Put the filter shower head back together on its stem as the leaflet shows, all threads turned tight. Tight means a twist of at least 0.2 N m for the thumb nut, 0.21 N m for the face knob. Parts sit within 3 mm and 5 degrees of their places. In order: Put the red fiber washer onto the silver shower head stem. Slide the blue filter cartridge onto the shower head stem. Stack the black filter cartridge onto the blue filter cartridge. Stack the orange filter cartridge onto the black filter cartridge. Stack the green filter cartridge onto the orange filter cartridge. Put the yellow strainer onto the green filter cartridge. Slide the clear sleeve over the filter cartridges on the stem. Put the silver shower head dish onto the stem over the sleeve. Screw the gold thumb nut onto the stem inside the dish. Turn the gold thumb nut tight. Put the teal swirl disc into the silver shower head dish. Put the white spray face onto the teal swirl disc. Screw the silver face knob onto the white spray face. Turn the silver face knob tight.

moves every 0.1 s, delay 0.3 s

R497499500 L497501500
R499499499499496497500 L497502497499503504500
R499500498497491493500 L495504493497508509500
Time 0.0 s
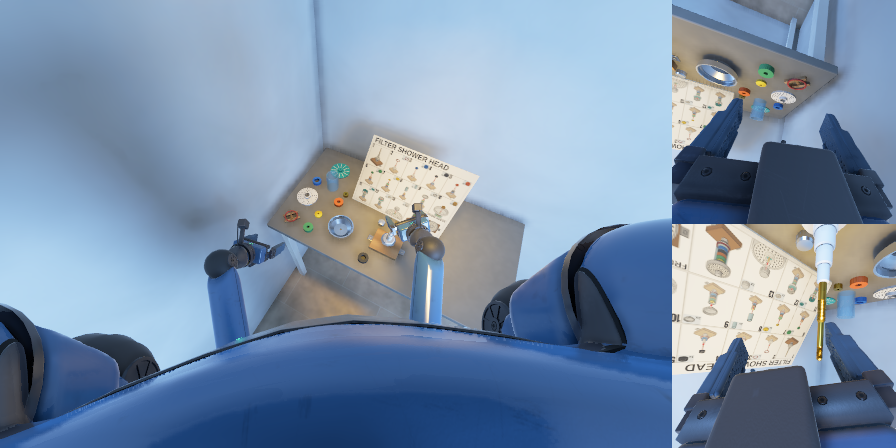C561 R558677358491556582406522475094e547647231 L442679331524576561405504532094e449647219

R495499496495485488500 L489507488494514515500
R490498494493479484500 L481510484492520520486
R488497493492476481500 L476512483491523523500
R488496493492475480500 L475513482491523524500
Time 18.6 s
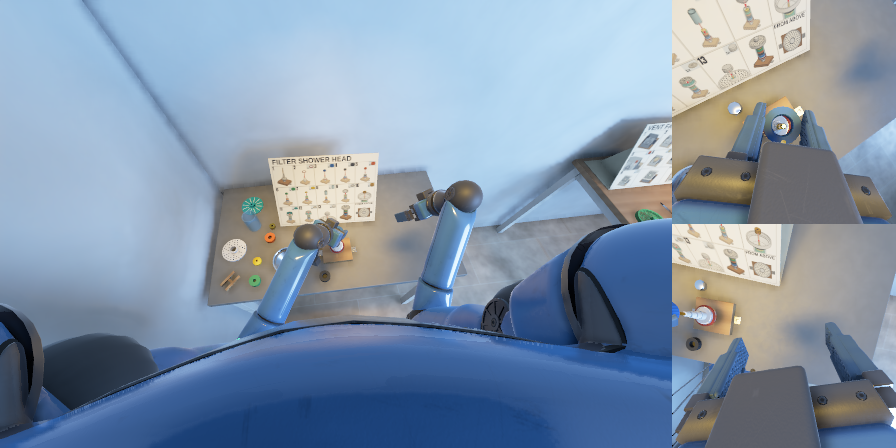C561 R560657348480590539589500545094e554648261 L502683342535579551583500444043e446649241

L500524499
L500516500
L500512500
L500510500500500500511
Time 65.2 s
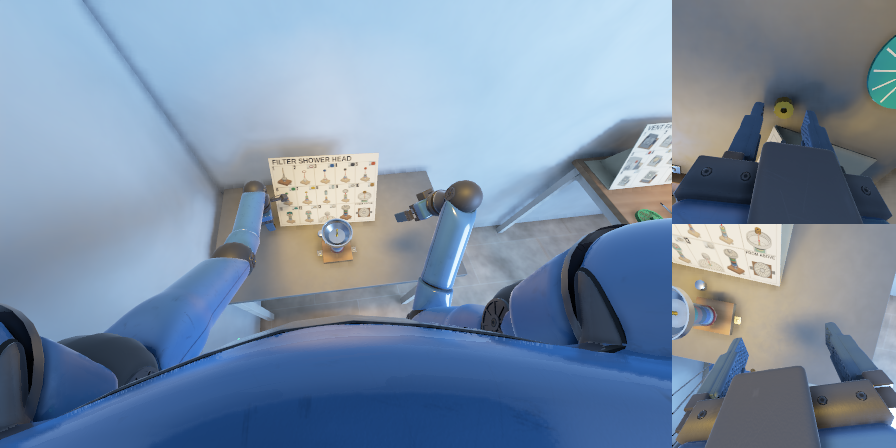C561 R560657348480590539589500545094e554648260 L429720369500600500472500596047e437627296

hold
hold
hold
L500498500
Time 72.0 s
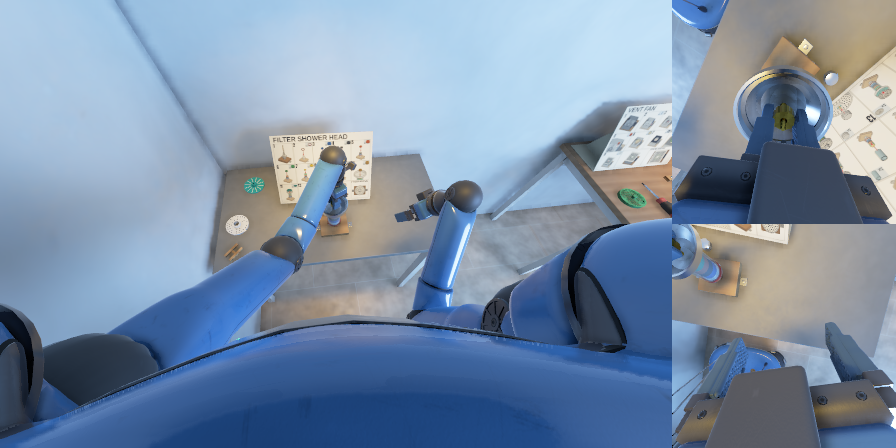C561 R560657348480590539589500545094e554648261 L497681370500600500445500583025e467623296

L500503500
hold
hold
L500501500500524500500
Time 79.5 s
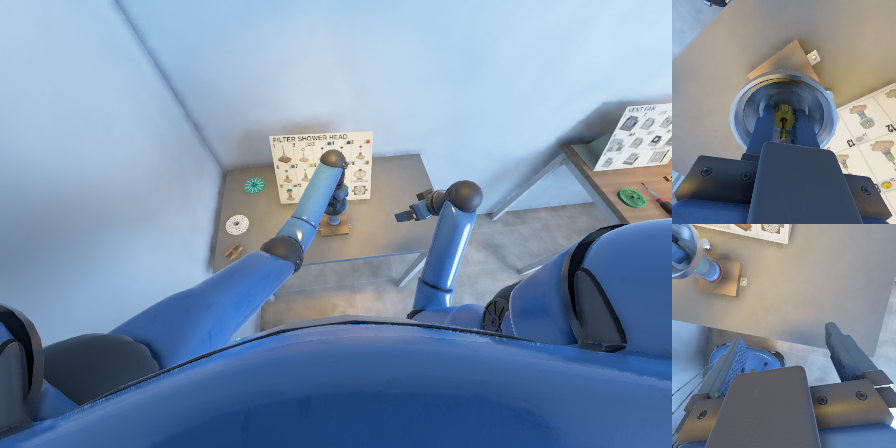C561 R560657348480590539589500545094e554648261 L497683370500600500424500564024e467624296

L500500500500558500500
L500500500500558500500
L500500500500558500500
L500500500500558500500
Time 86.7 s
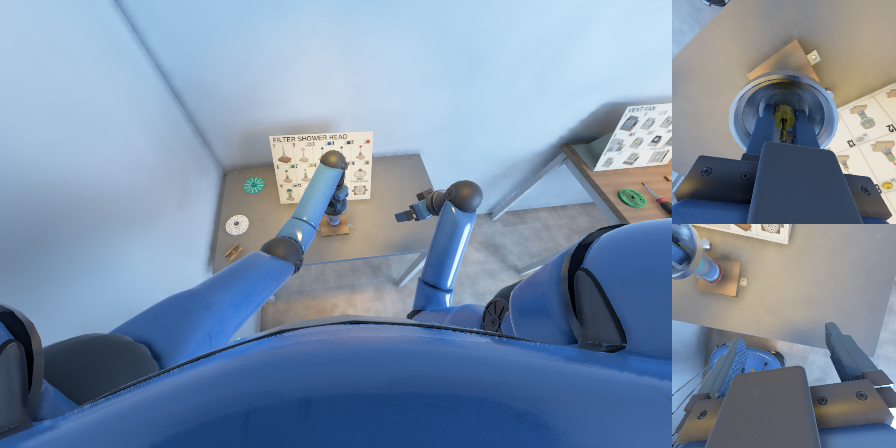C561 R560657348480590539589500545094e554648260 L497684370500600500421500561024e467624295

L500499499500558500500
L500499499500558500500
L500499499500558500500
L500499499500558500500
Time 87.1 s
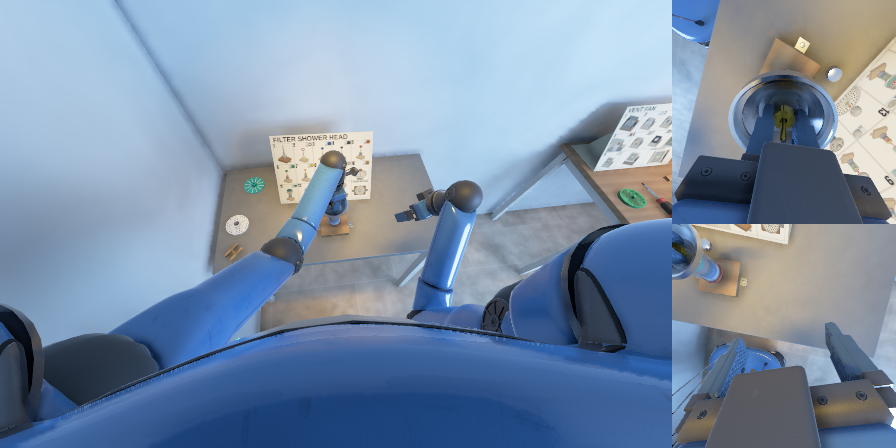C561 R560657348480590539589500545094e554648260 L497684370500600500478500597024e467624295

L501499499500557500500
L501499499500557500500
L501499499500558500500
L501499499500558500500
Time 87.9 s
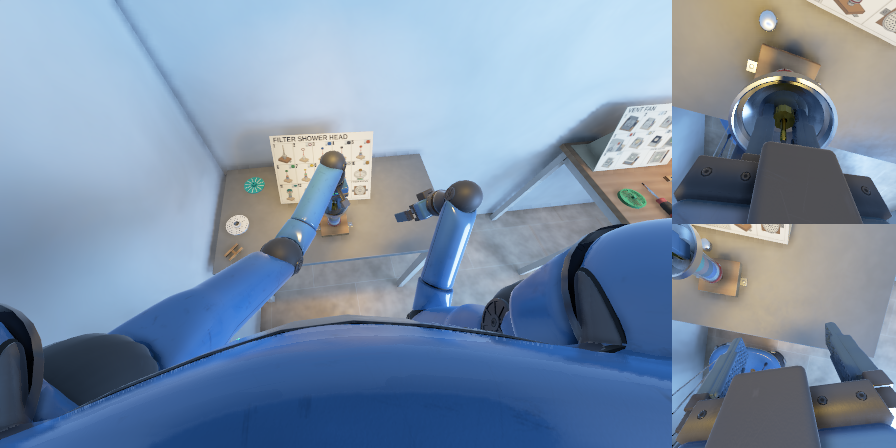C561 R560657348480590539589500545094e554648260 L497684370500600500600500504024e467624295

L501499499500558500500
L501499499500558500500
L501499499500558500500
L501499499500558500500
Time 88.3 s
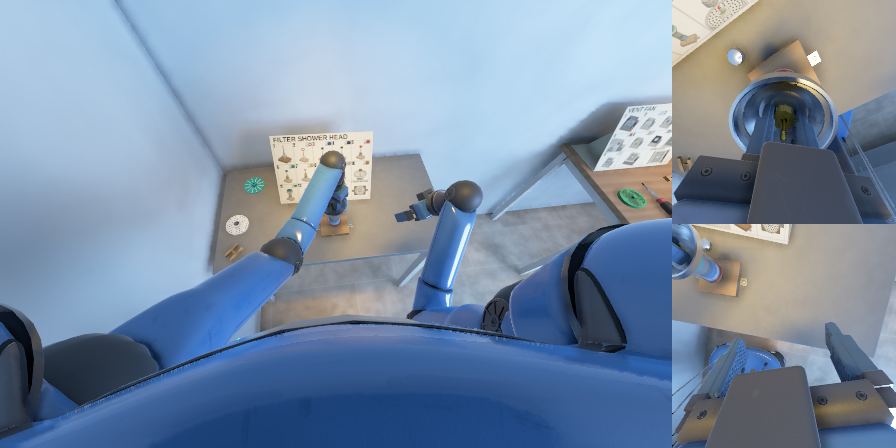C561 R560657348480590539589500545094e554648260 L497684370500600500557500418024e467624295

L501499499500558500500
L501499499500558500500
L501499499500558500500
L501499499500557500500
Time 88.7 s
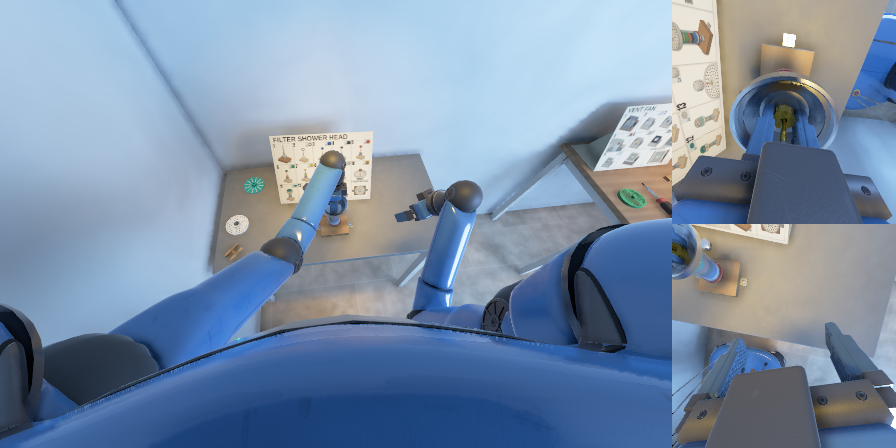C561 R560657348480590539589500545094e554648260 L497684370500600500473500404024e467624295

L501499498500557500500
L501499498500558500500
L501499498500554500510
L501499498500534500500
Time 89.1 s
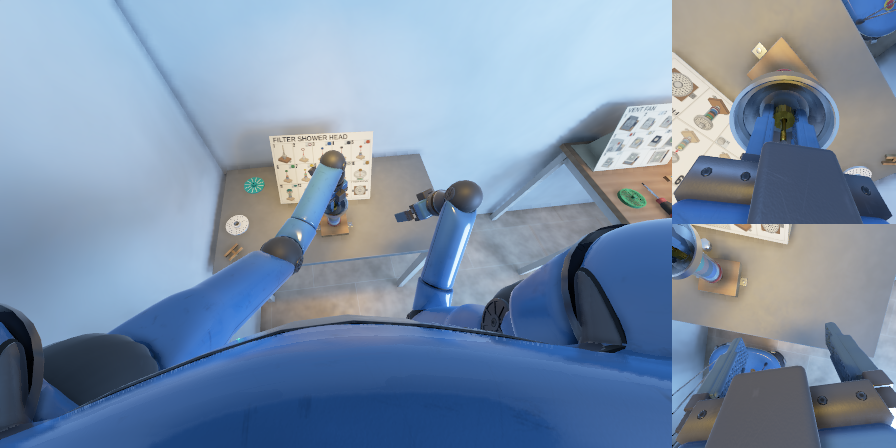C561 R560657348480590539589500545094e554648260 L497684370500600500409500459024e467624295

L501499498500512500500
L501499498500502500500
hold
hold
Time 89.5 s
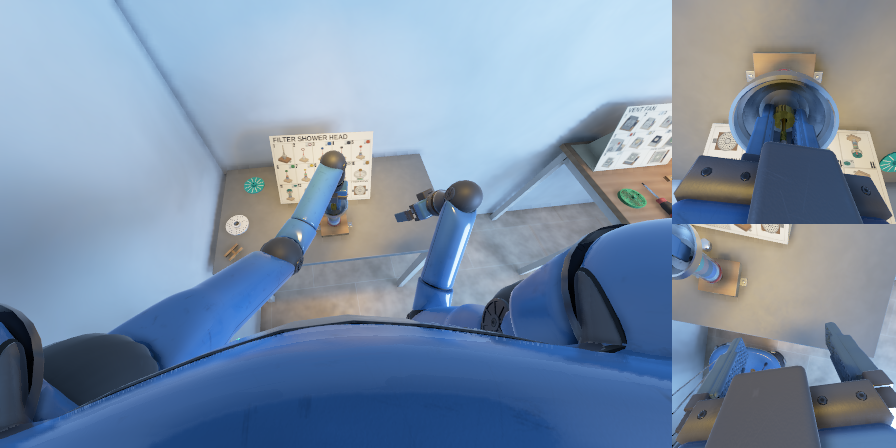C561 R560657348480590539589500545094e554648260 L497684370500600500401500510033e467624295

hold
hold
hold
hold
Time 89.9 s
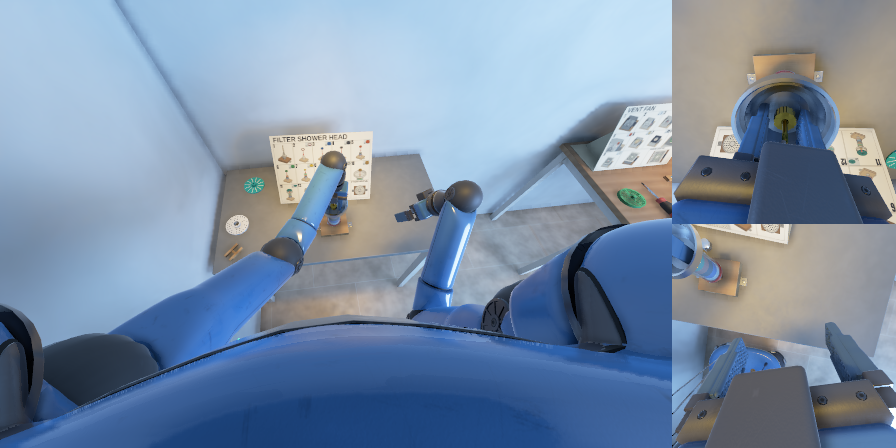C561 R560657348480590539589500545094e554648261 L497684370500600500401500510034e467624295

L500499500500476500500
L500499500500451500500
L500500500500443500500
L499500500500442500500
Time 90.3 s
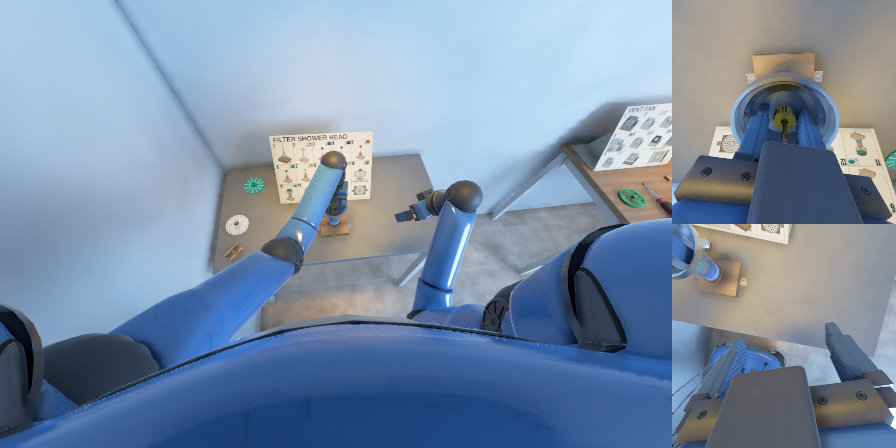C561 R560657348480590539589500545094e554648261 L497684370500600500400500495034e467624296

L499500500500442500500
L500500500500442500500
L500500500500443500500
L500499500500442500500
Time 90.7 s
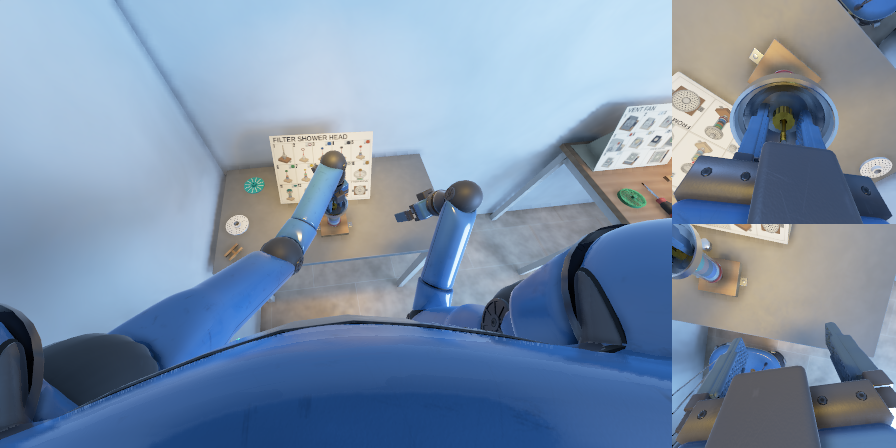C561 R560657348480590539589500545094e554648260 L497684370500600500431500427034e467624296

L500499499500442500500
L500500499500442500500
L500500500500443500500
L500500500500443500500
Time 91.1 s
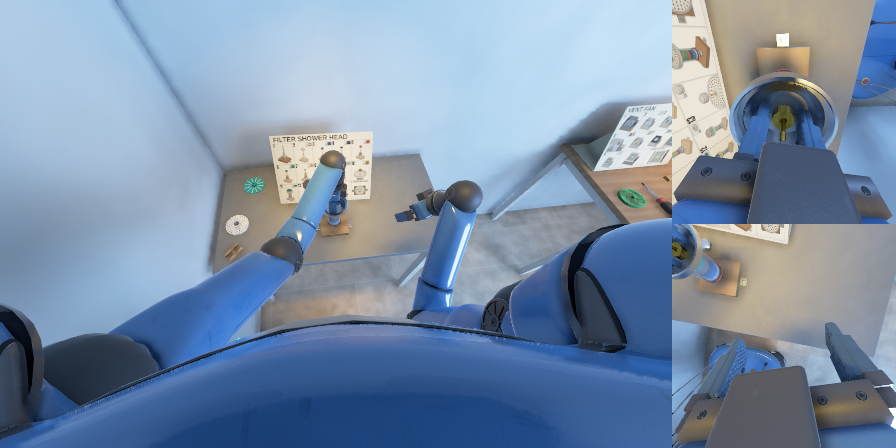C561 R560657348480590539589500545094e554648261 L497684370500600500523500403034e467624296

L500499500500442500500
L500499500500442500500
L500500500500442499500
L500500500500442499500
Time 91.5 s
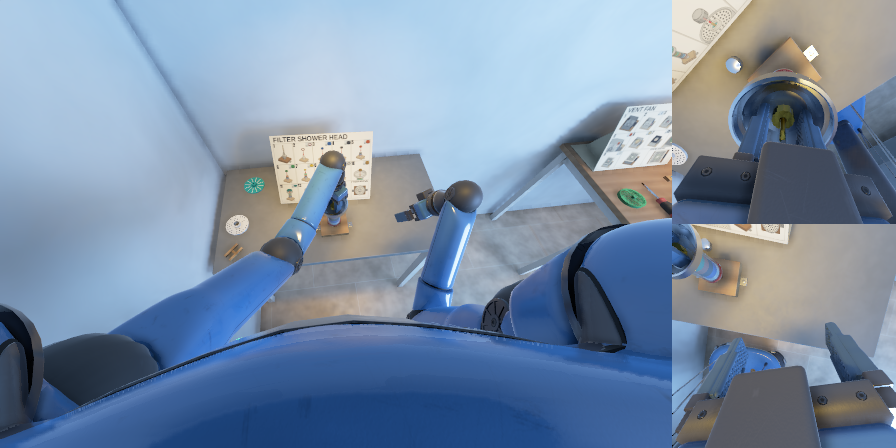C561 R560657348480590539589500545094e554648261 L497684370500600500584500446034e467624295

L500500500500443500500
L500499500500443500500
L500499500500442500500
L500500500500442500500
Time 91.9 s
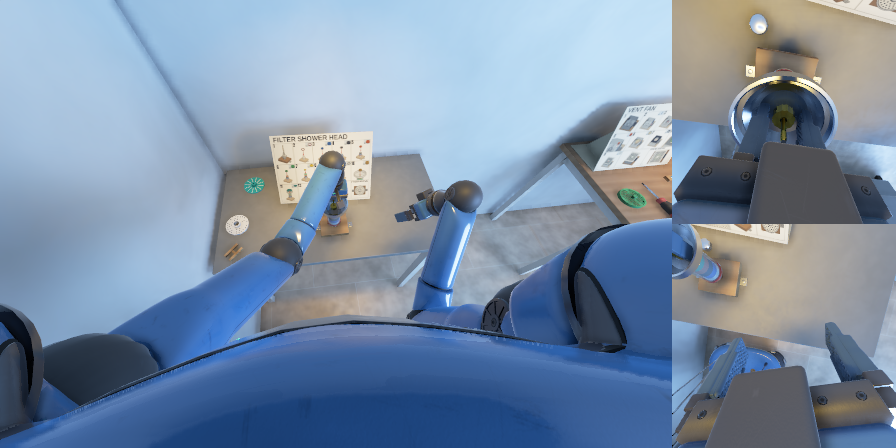C561 R560657348480590539589500545094e554648261 L497684370500600500591499541034e467624295

L500500500500443500500
L500500499500442500500
L500499499500442500500
L500500500500443500500
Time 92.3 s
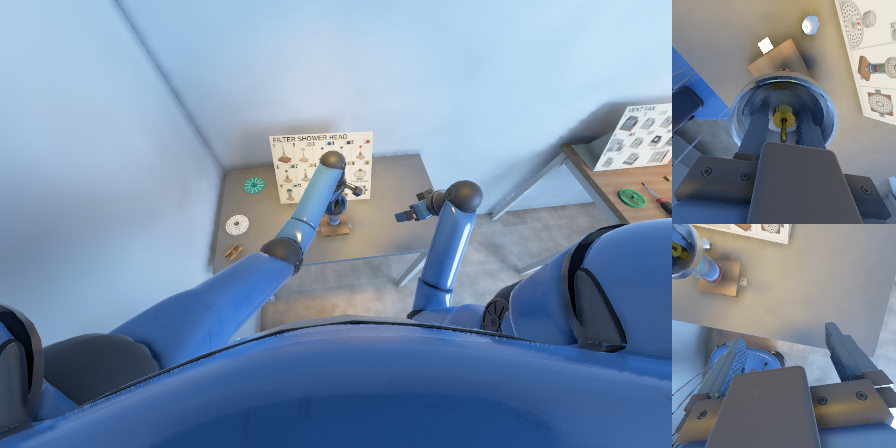C561 R560657348480590539589500545094e554648261 L497684370500600500537500593034e467624295

L500500500500442500500
L500500500500446500480
L500499500500466500500
L500499500500488500500
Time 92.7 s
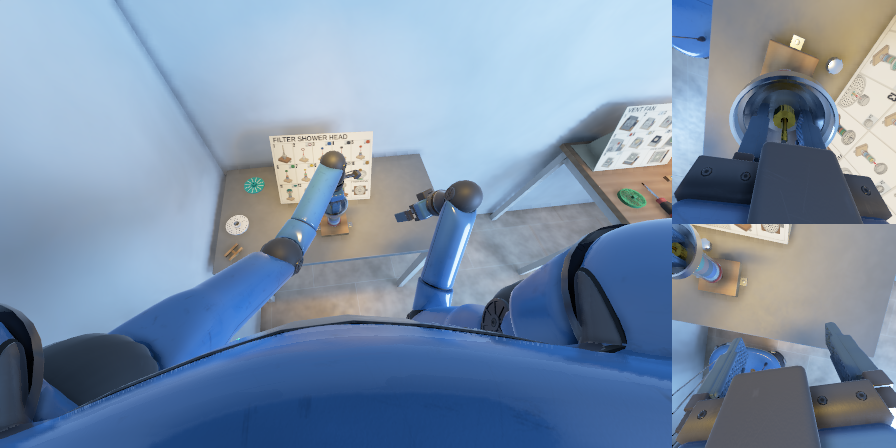C561 R560657348480590539589500545094e554648261 L497684370500600500443500582034e467624296

hold
hold
hold
hold
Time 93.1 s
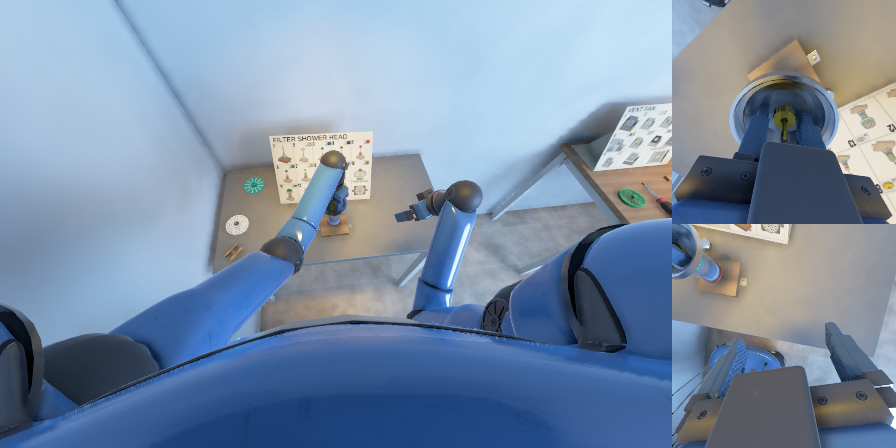C561 R560657348480590539589500545094e554648261 L497684370500600500421500561034e467624296

hold
L500500499
hold
hold
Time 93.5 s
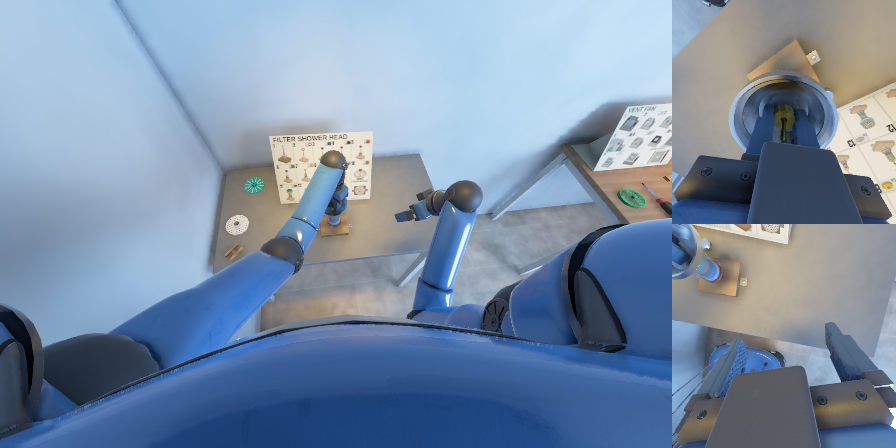C561 R560657348480590539589500545094e554648260 L497684370500600500421500561024e467624296

L500500499500524500500
L500500499500549500500
L500500499500557500500
L500500499500558500500
L500500499500558500500
L500500499500557500500
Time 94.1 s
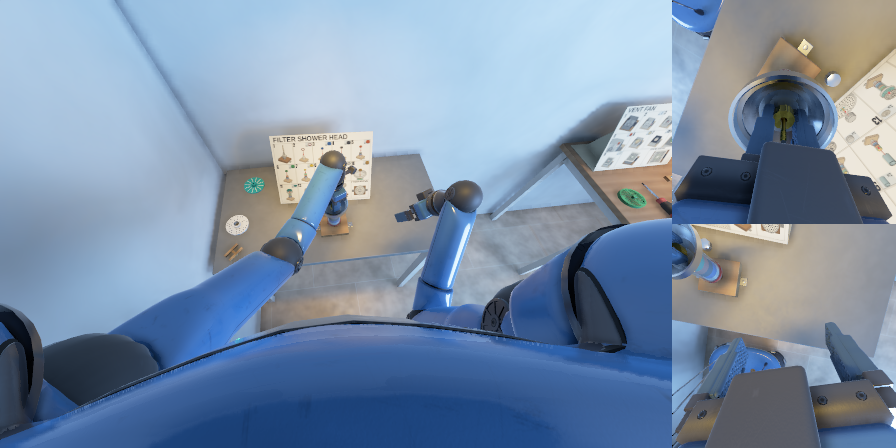C561 R560657348480590539589500545094e554648260 L497684370500600500467500595024e467624295

L500500499500557500500
L500500499500558500500
L500500499500558500500
L500500499500558500500
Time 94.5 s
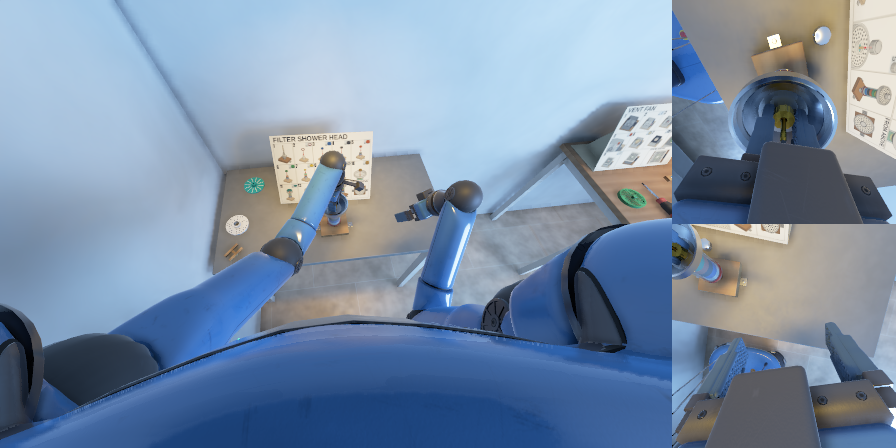C561 R560657348480590539589500545094e554648260 L497684370500600500552500586024e467624295

L500500499500558500500
L500500499500558500500
L500500499500558500500
L500500499500558500500
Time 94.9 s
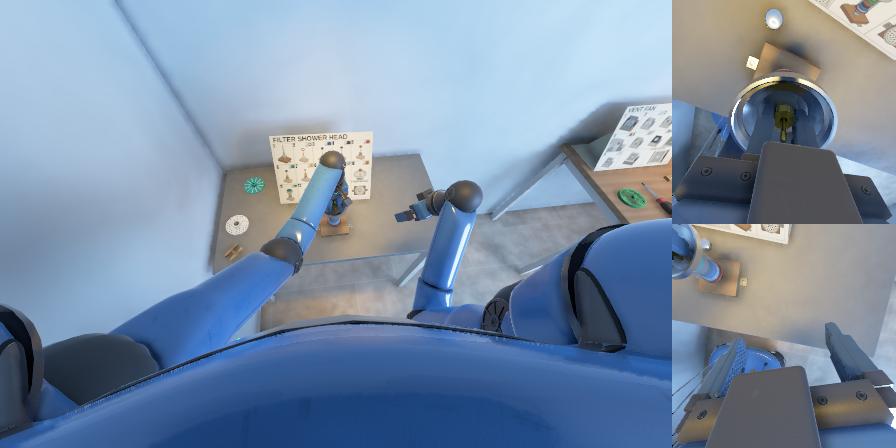C561 R560657348480590539589500545094e554648260 L497684370500600500600500503024e467624295

L500500499500558500500
L500500499500557500500
L500500499500557500500
L500500499500558500500
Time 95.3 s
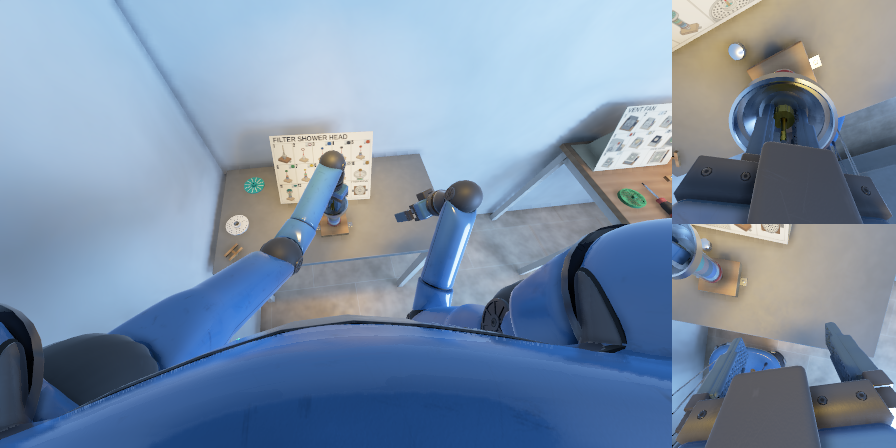C561 R560657348480590539589500545094e554648260 L497684370501600500566499425024e467624295

L500500499500558500500
L500500499500558500500
L500500499501558500500
L500500499501558500500
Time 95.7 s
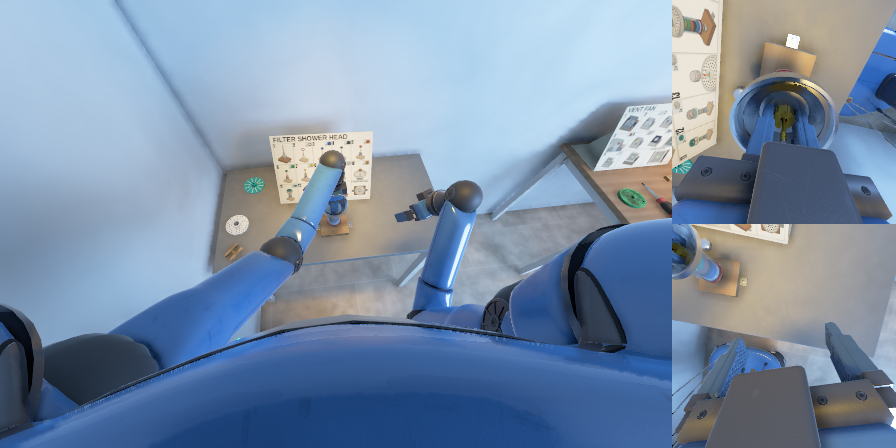C561 R560657348480590539589500545094e554648260 L497684370500600499495499400024e467624296

L500500499500558500500
L500500499500558500500
L500500499500558500500
L500500499500554500510
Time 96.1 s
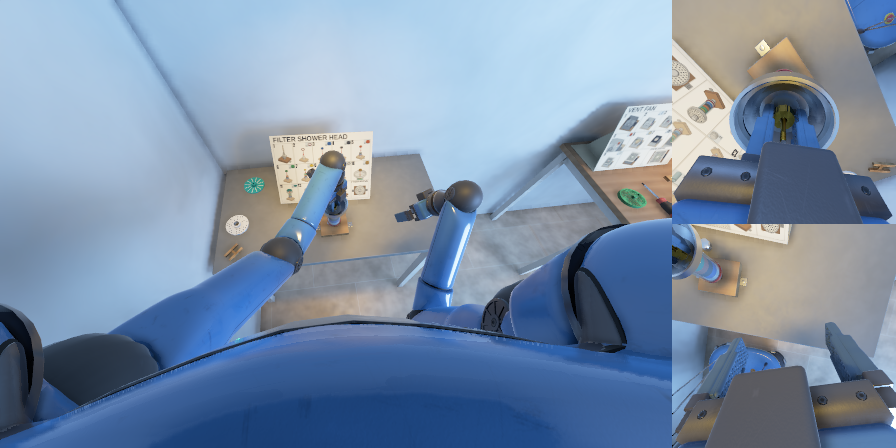C561 R560657348480590539589500545094e554648260 L497684370500600500420500440024e467624296

L500500499500533500500
L500500499500512500500
hold
hold
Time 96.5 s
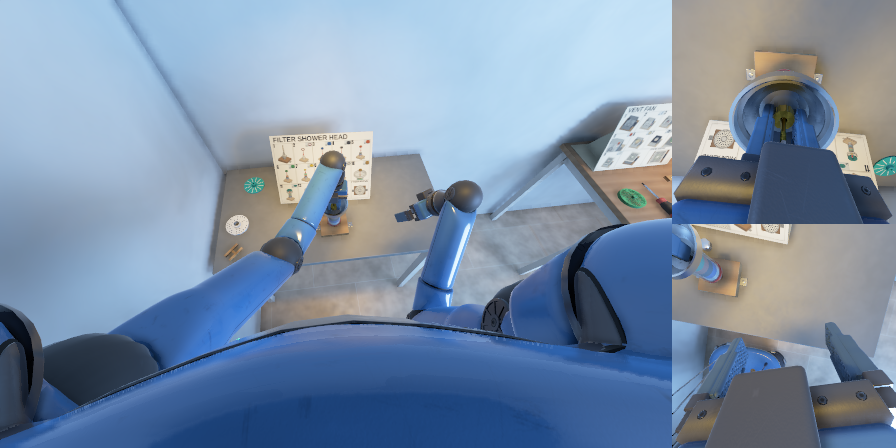C561 R560657348480590539589500545094e554648260 L497684370500600500400500508024e467624295

hold
hold
hold
hold
hold
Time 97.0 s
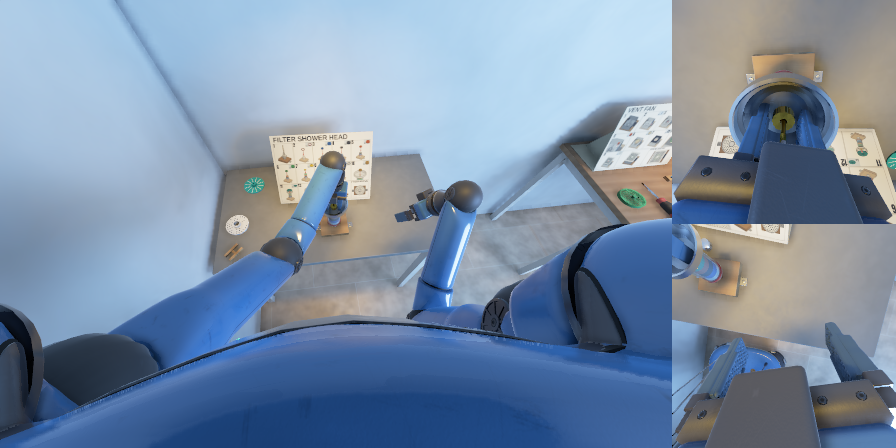C561 R560657348480590539589500545094e554648260 L497684370500600500401500511034e467624295

L500500500500475500500
L500500500500450500500
L500499500500442500500
L500499500500442500500
L500500500500441500500
L500500499500441500500
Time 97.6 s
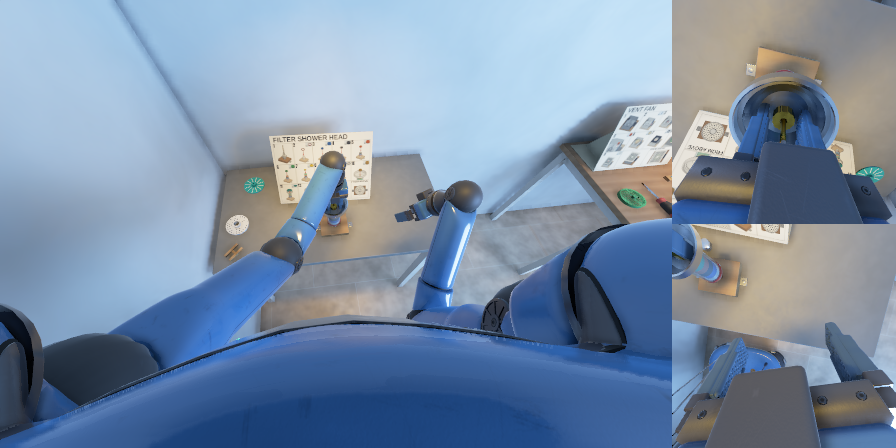C561 R560657348480590539589500545094e554648261 L497684370500600500407500463034e467624296

L500500499500442500500
L500500500500441500500
L500499500500441500500
L500499500500442500500
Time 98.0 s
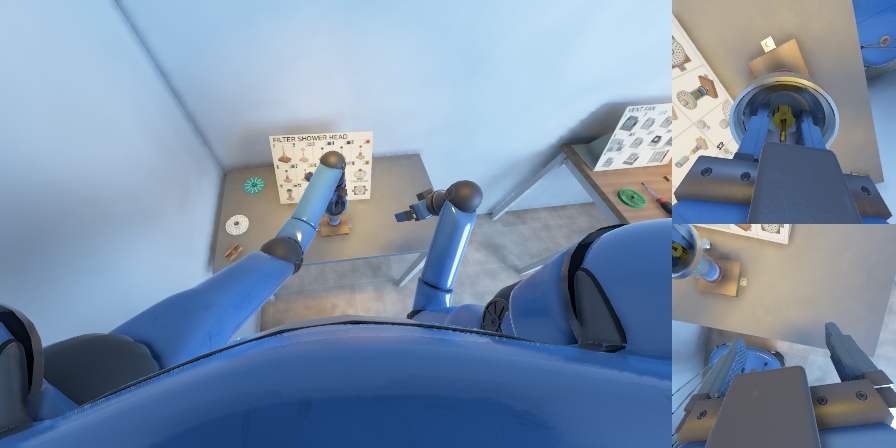C561 R560657348480590539589500545094e554648261 L497684370500600500481500402034e467624295

L500500500500442500500
L500500500500441500500
L500500500500441500500
L500500500500442500500
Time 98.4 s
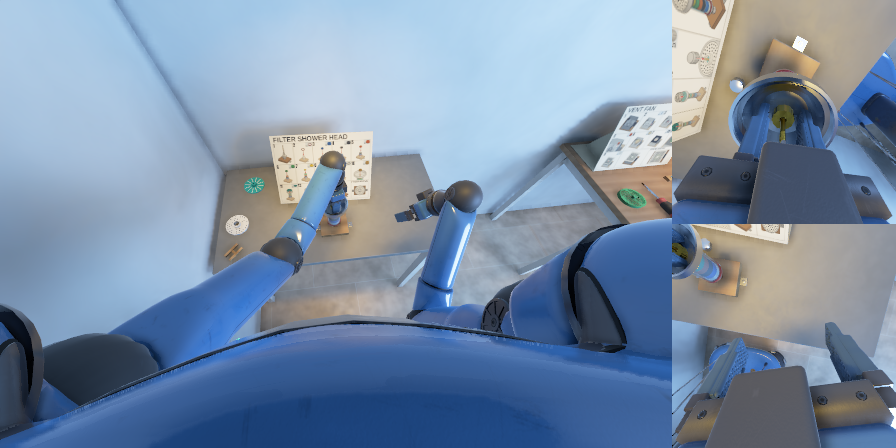C561 R560657348480590539589500545094e554648261 L497684370500600500556500417034e467624295

L500499500500441499500
L500499499500445499480
L500500499500466500500
L500500500500488500500
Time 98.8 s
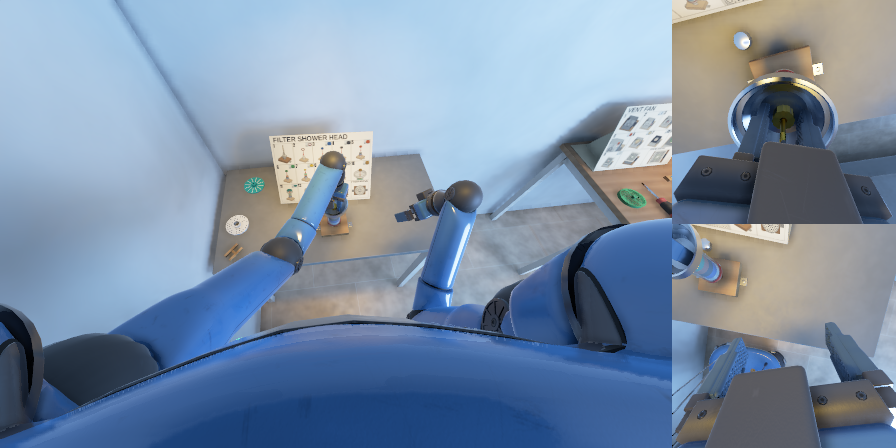C561 R560657348480590539589500545094e554648261 L497684370500600500600500491034e467624296

hold
hold
hold
hold
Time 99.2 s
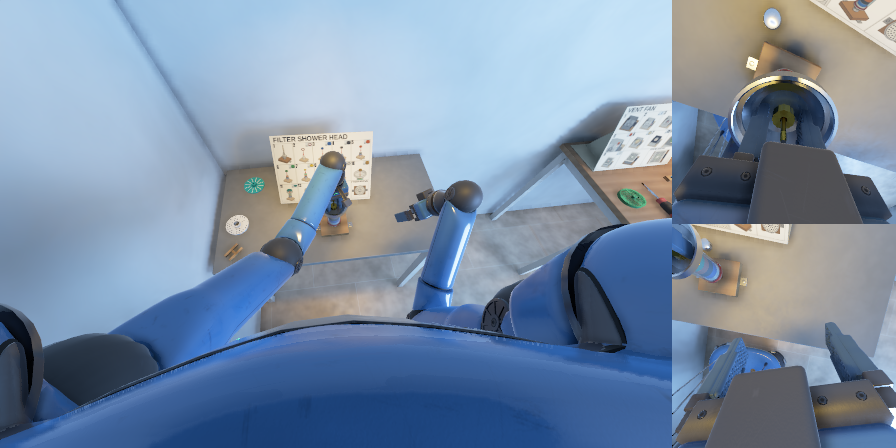C561 R560657348480590539589500545094e554648261 L497684370500600500594500533025e467624295

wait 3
L500500500
hold
hold
L500500500500523500500
L500500500500545500500
L500500500500552500500
L500500500500554500500
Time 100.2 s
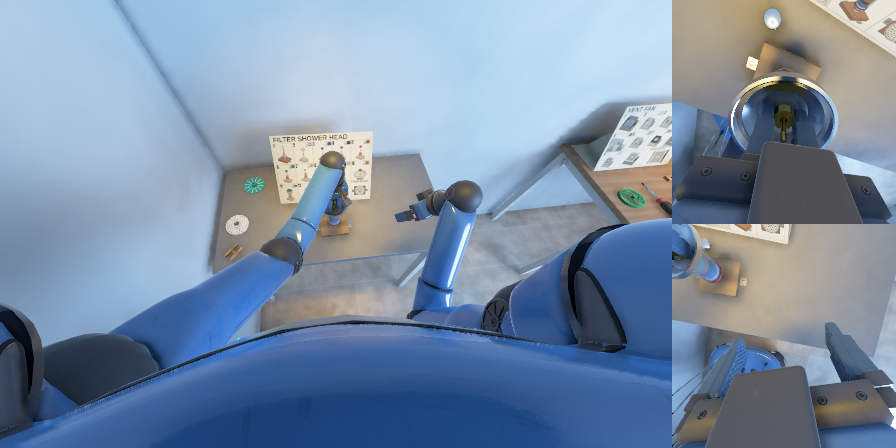C561 R560657348480590539589500545094e554648261 L497684370500600500596500528025e467624296

L500500500500554500500
L500500500500553500500
L500500500500553500500
L500500500500554500500
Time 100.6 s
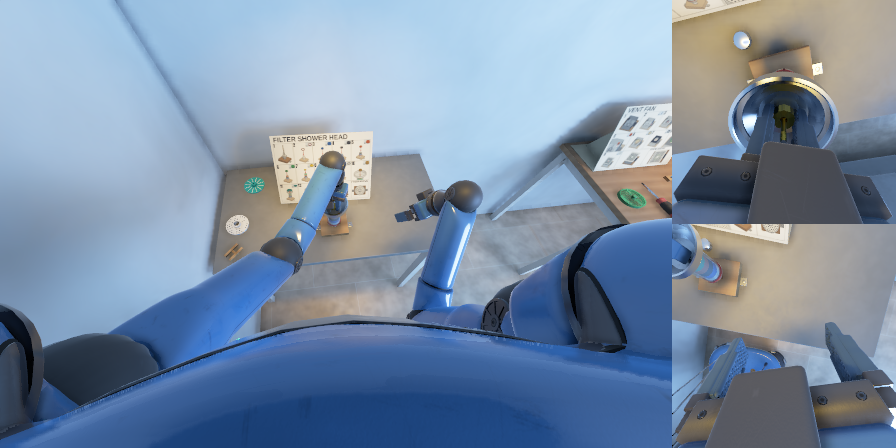C561 R560657348480590539589500545094e554648261 L497684370500600500587500451025e467624296

L501500500500554500500
L501500500500553500500
L501500500500553500500
L501500500500554500500
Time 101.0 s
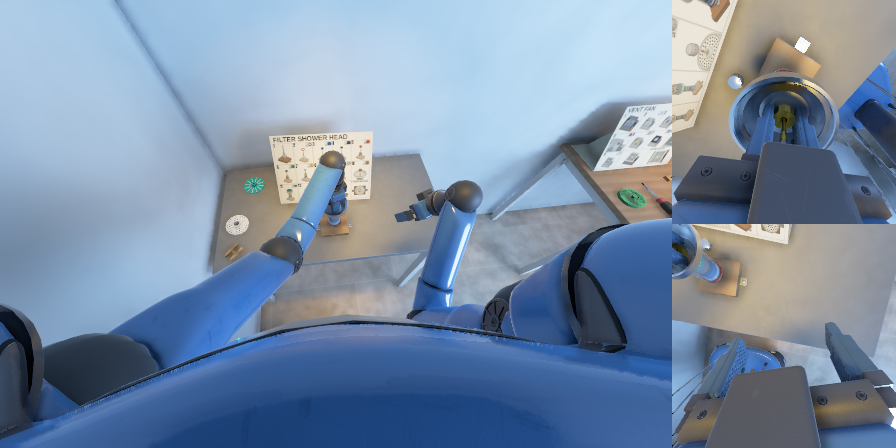C561 R560657348480590539589500545094e554648261 L497684370500600500514499401025e467624296

L501500499500554500500
L500500499500553500500
L499500500500546500500
L499500501500539500500
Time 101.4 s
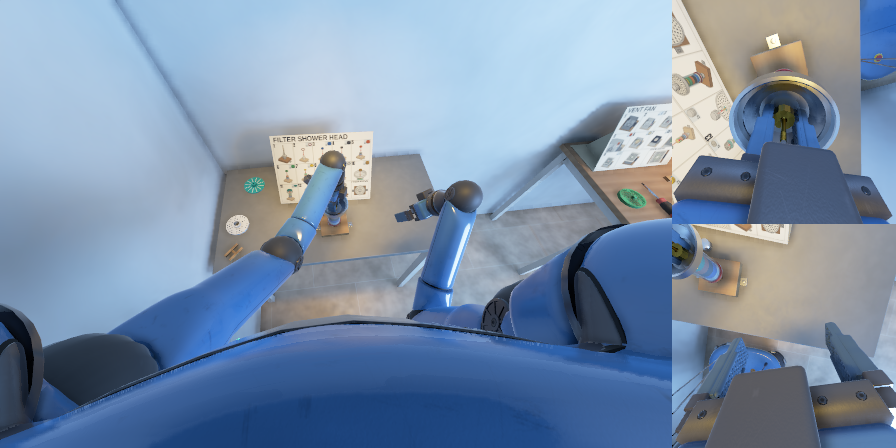C561 R560657348480590539589500545094e554648261 L497684370500600500438500422025e467624296

L500500500500534500500
L500500500500528500500
L500500500500516500500
L500500500500506500500
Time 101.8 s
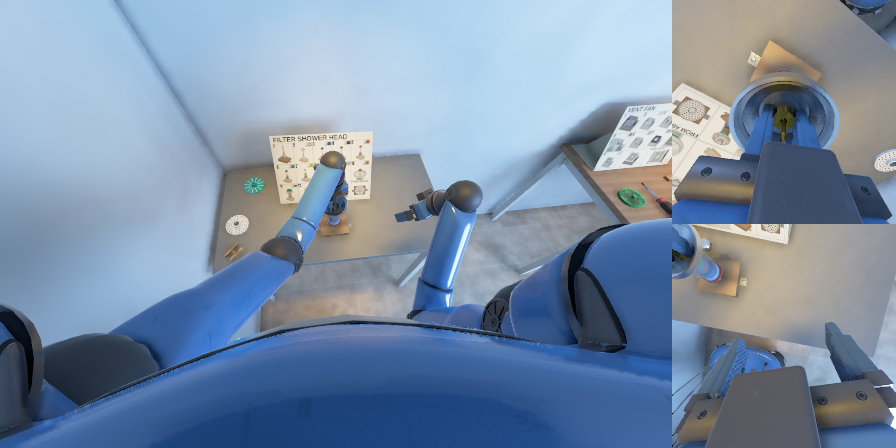C561 R560657348480590539589500545094e554648261 L497684370500600500406500467025e467624296

hold
hold
L500500499500500500511
hold
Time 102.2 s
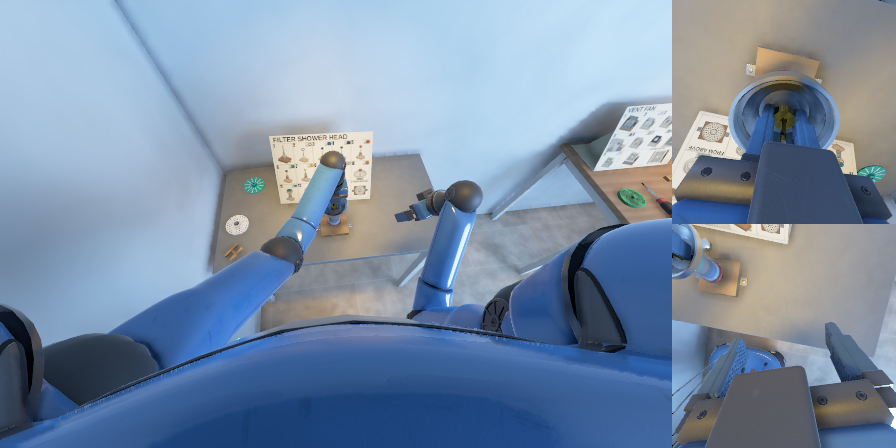C561 R560657348480590539589500545094e554648261 L497684370500600500401500486024e467624296

hold
hold
hold
hold
L500486500
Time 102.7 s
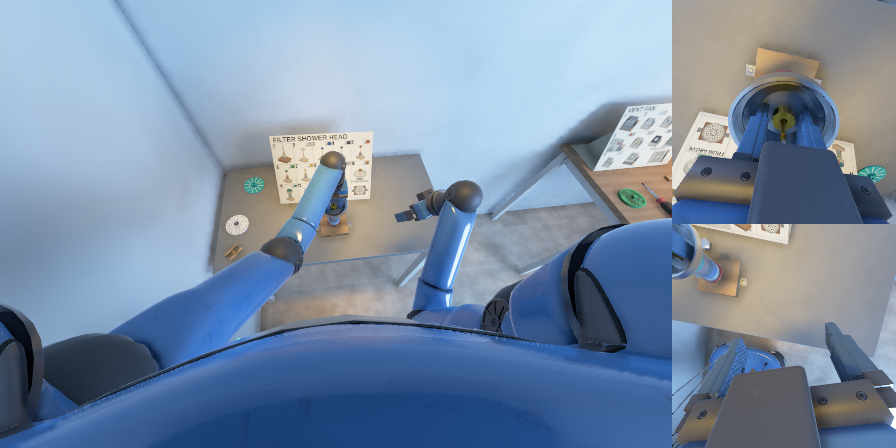C561 R560657348480590539589500545094e554648261 L497684370500600500401500486035e467624296

L499473501
L493469501501495499500
L486473501501489498507
L478485502502481497500
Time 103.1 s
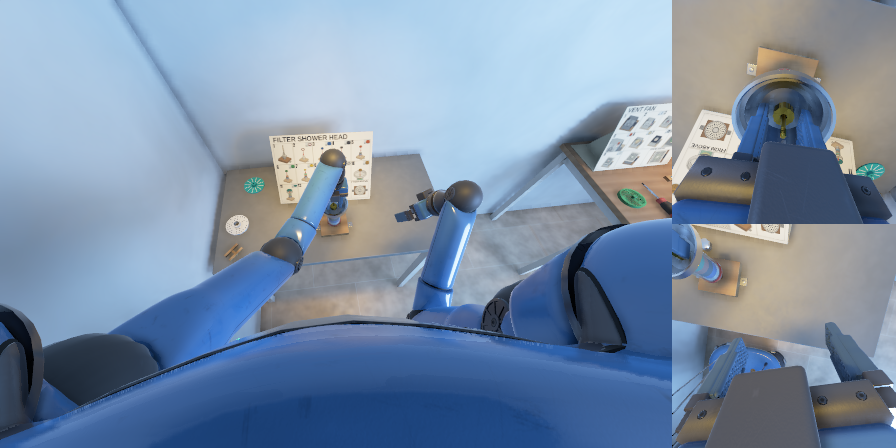C561 R560657348480590539589500545094e554648260 L496677370500600500401500485035e467624296

L471496505503474497500
L468503505503469496500
L467504506503467495500
L466505505503467496500
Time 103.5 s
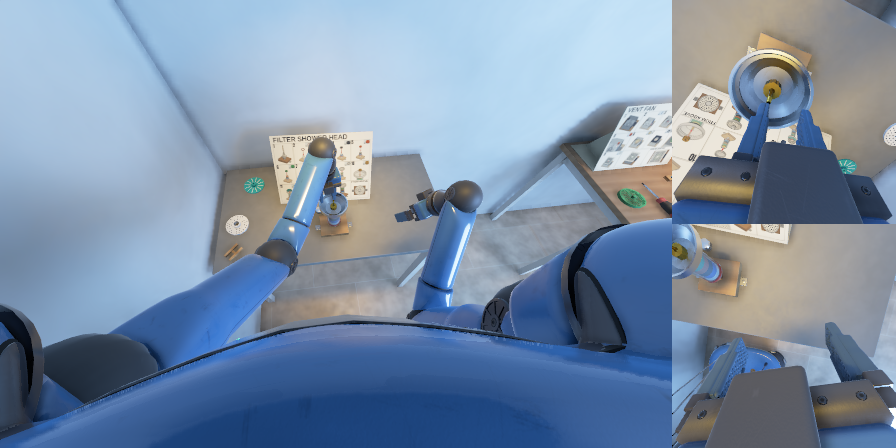C561 R560657348480590539589500545094e554648261 L486671372504600505411506454035e462627294

L466506505504468496500
L466507505504468496500
L465507505504467496500
L465508506504467496500
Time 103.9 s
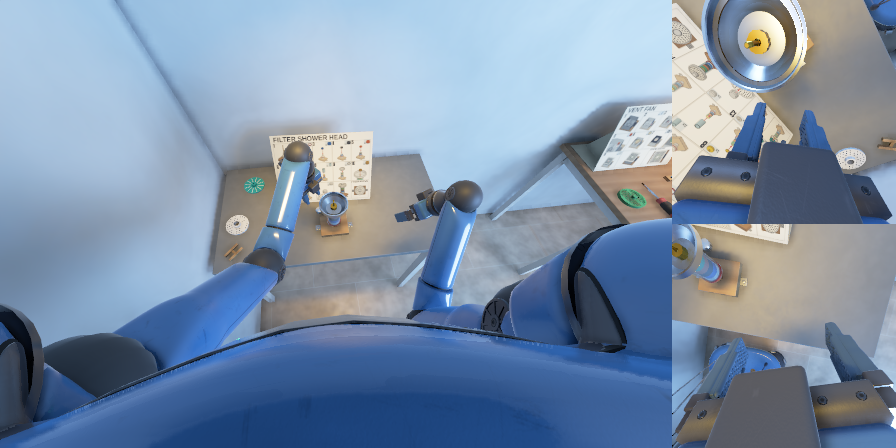C561 R560657348480590539589500545094e554648261 L471674374507599513445514418042e454632290

L466509506504467495500
L466509505504467495500
L466509505504467496500
L467510505504467494500
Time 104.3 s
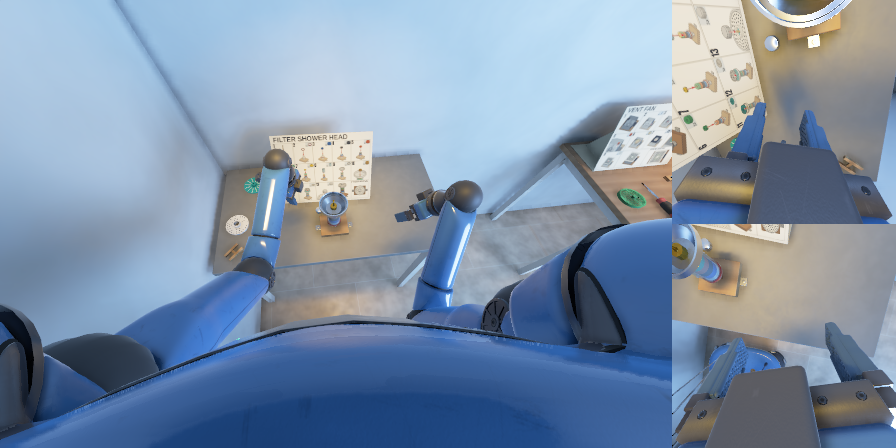C561 R560657348480590539589500545094e554648261 L457677376505598521487521403042e448635286

L467511505505468492500
L467511505505468491500
L468511505505468491500
L469512505506469491500
